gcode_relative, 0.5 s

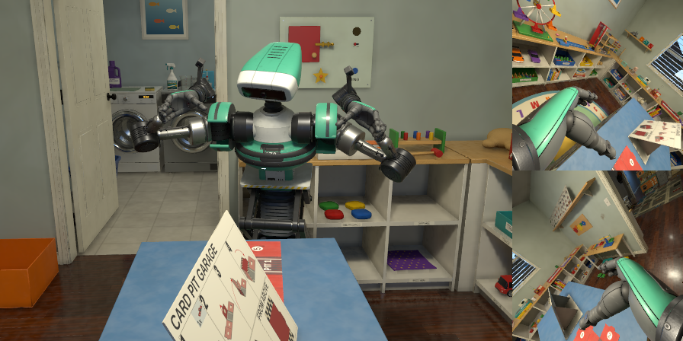R 558 -218 1162, 86 44 -25, 45 -89 -3, 96, tips 15 -12 123, 21 106 124, 4 106 125, -13 107 122, -28 104 102. L 512 294 1114, 88 -29 -37, -27 -96 11, 96, tips 15 12 123, 21 -106 124, 4 -106 125, -13 -107 122, -28 -104 102. Camera 1973 233 1366, -95 -16 -26, -16 99 0

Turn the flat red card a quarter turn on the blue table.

T1 G91 G1 X-0.3 Y-0.1 Z0.0
T2 G91 G1 X-0.1 Y-0.1 Z0.0 A0.0 B0.0 C0.0 S50.5
T2 M100 (thumb) 58.1 -98.9 -38.9
T2 M100 (index) 5.8 -37.7 -26.7
T2 M100 (middle) -0.1 -42.5 -18.3
T2 M100 (ring) -4.1 -27.8 -14.3
T2 M100 (little) -8.2 -12.4 -10.2
